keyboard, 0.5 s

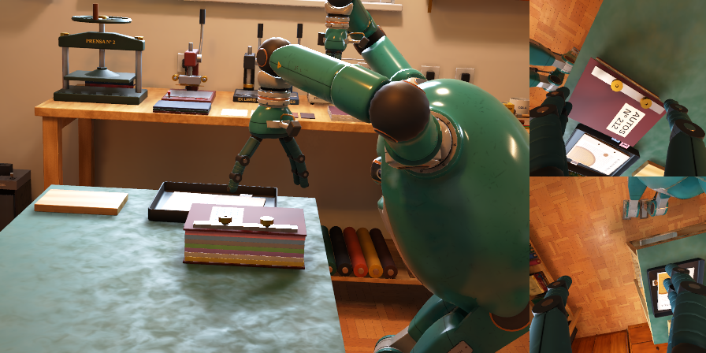R 188 257 1961, 0 100 0, -21 0 -98, 126, tips 0 -75 146, 12 74 147, -12 74 147. L 25 370 1395, -1 100 0, -87 -1 -49, 126, tips 0 75 145, 12 -74 147, -12 -74 147. Base. Camera 538, 1 25 97, 100 -5 0

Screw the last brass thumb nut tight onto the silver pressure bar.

L> r38 i1 q48
